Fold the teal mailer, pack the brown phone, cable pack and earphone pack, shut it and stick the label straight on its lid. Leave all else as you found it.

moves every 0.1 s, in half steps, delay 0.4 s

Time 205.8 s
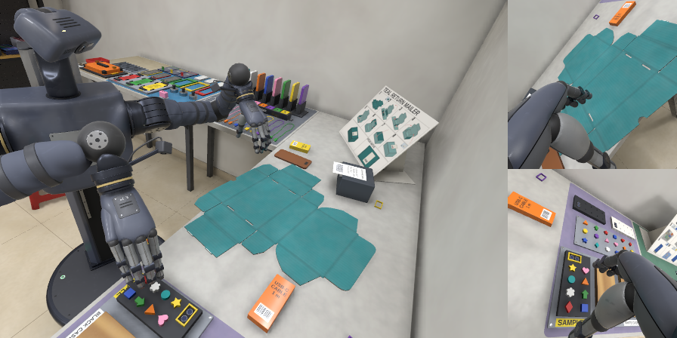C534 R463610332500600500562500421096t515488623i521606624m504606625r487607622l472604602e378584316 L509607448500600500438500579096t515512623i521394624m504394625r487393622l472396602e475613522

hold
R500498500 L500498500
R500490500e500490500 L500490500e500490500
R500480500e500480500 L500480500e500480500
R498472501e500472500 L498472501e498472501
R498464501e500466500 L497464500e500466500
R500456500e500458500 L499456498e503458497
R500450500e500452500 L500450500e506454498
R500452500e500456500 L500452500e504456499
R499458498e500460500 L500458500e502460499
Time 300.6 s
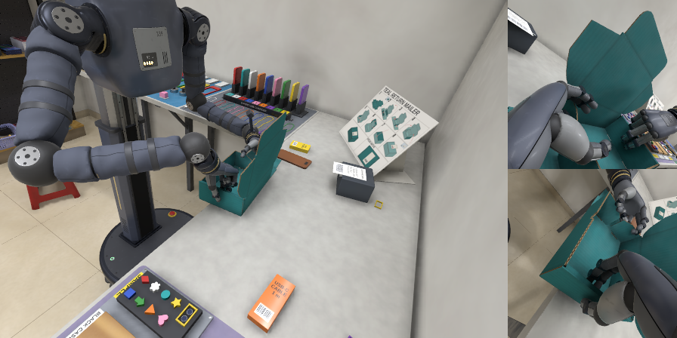C534 R492630403516598485543506590018t515532623i524565625m506565625r490542557l478541552e403585361 L514622448458509410411514543053t519486624i524419625m507418625r491459565l478460559e447613544

R497502493531500488500t502524491i499488497m499489496
R498502491533500486500t503524490i498487496m499488495r500500499
R498502494534500485500t503524490i498485495m499486494
R499500496533500484500
R500500497524500488500t504524490i498484494m500484493r500501499l500500499
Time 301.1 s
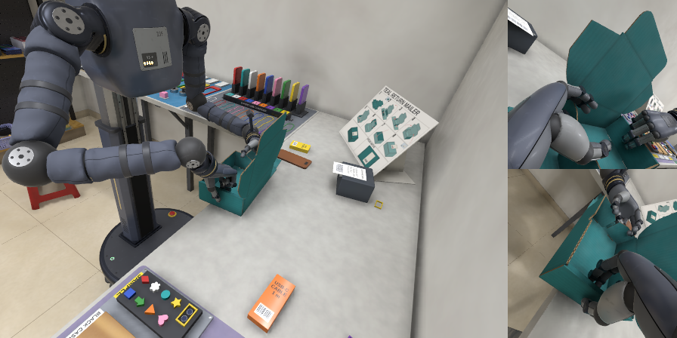C534 R492630402521598494543496590016t515533623i523564625m506563625r490542558l478541552e399585360 L514622448458509410411514543053t519486624i524419625m507418625r491459565l478460559e447613544

Rt504525489i497484494m500484492
hold
Rt505526488i497483493m499482491r500500499
hold
hold
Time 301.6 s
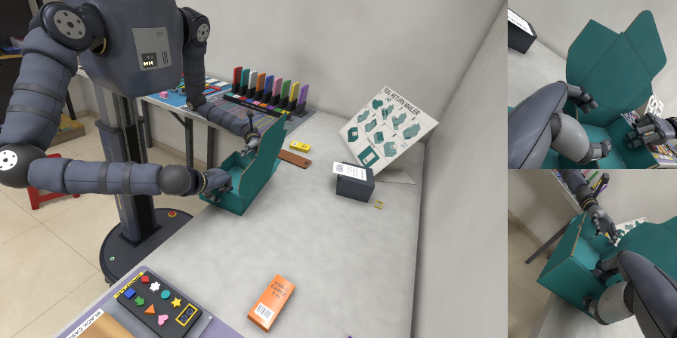C534 R492630401533592520541467585013t514536622i524564625m506564626r490542557l478541552e391589363 L514622448458509410411514543053t519486624i524419625m507418625r491459565l478460559e447613544

hold
hold
hold
Ri498488496m498487493r500501499
hold
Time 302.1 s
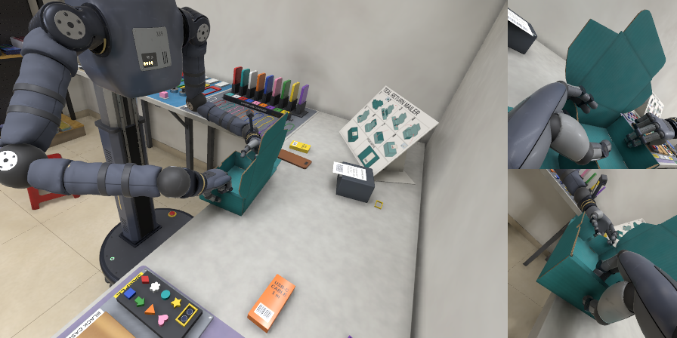C534 R492630401533592521541466585010t515537622i523561624m508562625r490543556l478541551e391589363 L514622448458509410411514543053t519487624i524419625m507418625r491459565l478460559e447613544

hold
Rt505525489i499488496m498486494
Rt503518493i499491497m499490496
Rt501505498i500498499m500497499
R503500503498500501500t500499500i499501500m501501500 L498502501
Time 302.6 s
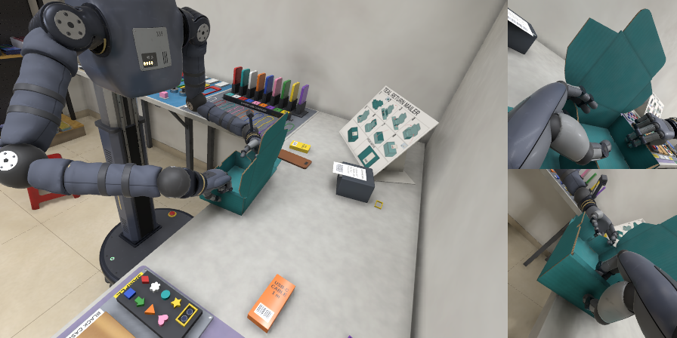C534 R492630401533592521540466585005t515539621i522558623m507559623r490543556l478541551e391589363 L514622448458509410411514543053t519487624i524419625m507418625r491459565l478460559e447613544

R504500505485498507500t500498500i500503500m500503500
R504500505472498513500 L497502500
R504500505467498514500i500501500
R504500505467498514500i500499500
R504500505467498514500 L500504500
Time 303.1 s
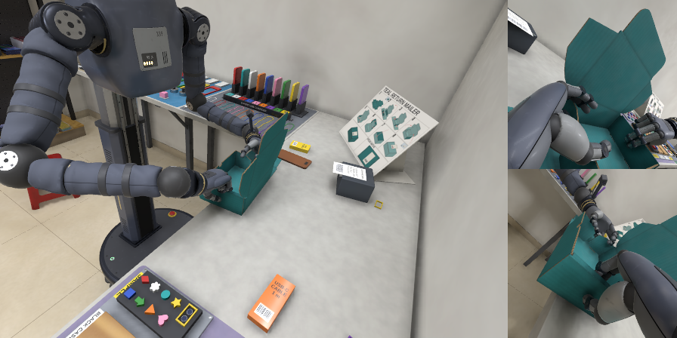C534 R492630402533592521540466585007t515537622i523558624m507560624r490543556l478541551e391589363 L514622448458509410411514543053t518487624i524419625m507417625r491459565l478460559e447613544

R504500505470500514500t500501499
R501500502482500509500
hold
R500500500500500500500
Rt500493503i501504501m500497501r500497510l501498508
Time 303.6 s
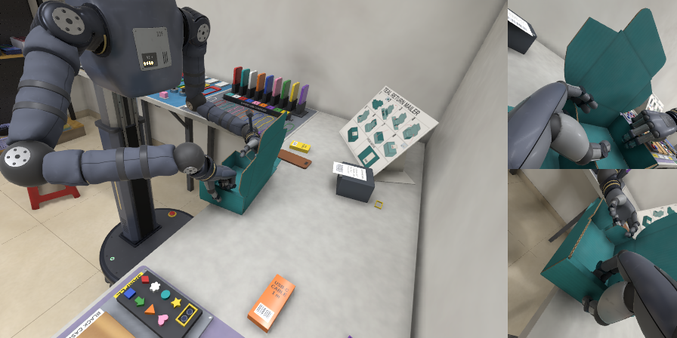C534 R492630402520598493541498591010t515536622i523560624m507562624r490543556l478541551e400585360 L514622448458509410411515543053t518487624i524419625m507417625r491459565l478460559e447613544

Rt500492503
Ri501504501m500497501
Rm500495501
Rm500495500l500500501
R499502498t501508498i499497499m499497498
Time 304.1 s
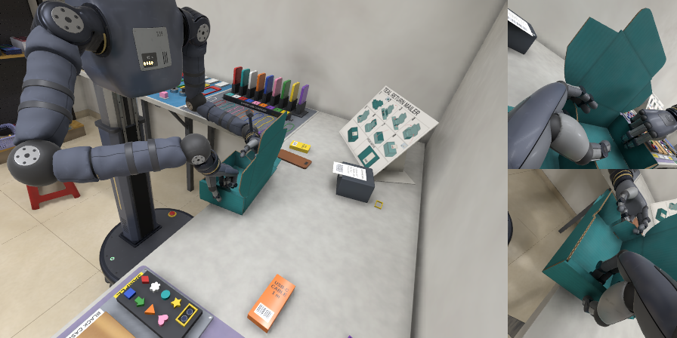C534 R492630402516598485541507591011t515535622i523560624m507561624r490542558l478540553e403584360 L514622448458509410411515543053t518487624i524419625m507417625r491459565l478460559e447613544

Rt502521493i498491497m499491494r500500498l500500498
Rt504532487i498485495m499486491r500500497l501500497
Rt503528487i498487495m499485491r500500497
Rm498485492r500500497l501501497
Rt503526488i499490496m498484492r500500497
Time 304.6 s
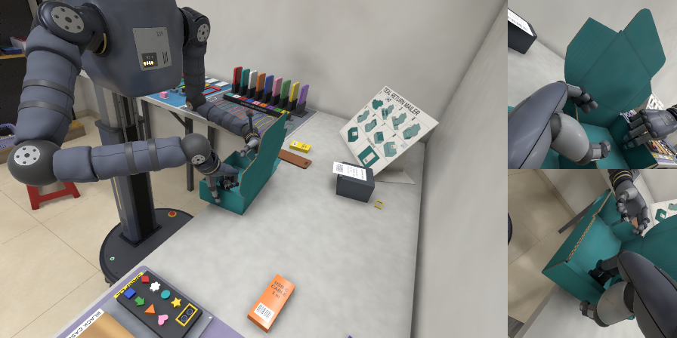C534 R492630402516598486541507591016t515530624i524564625m507558626r490540565l478539560e403584360 L514622448458509410411514543053t518486624i524419625m507417625r491459565l478460559e447613544

Rl500501498
R502500499503500497500r500501497l500500498
R499500498515500493500
R497500497527500489500m495484491r500501497l500501498
R498500494533500486500
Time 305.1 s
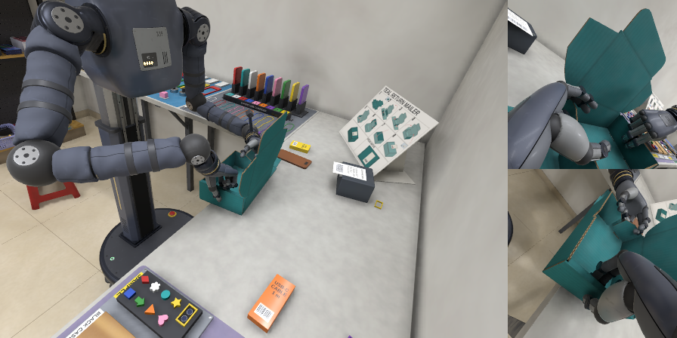C534 R492630402516598486541507591004t515538622i522557623m506557624r490540561l479540555e403584360 L514622448458509410411515543053t518486624i524419625m507417625r491459565l478460559e447613544

R498500494534500485500
R499500496534500485500i498489496m496482490r500501499l500501499
R499498496530500486500
R500498497518500493500
Rt506523489r499501499l500500499
